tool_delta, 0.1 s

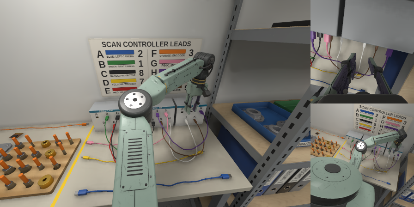R 192 344 549, -5 100 4, 95 4 31, 34. Base. Camera 490, 0 49 87, 100 0 0

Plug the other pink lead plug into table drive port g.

R509433504500498482500 B500500500
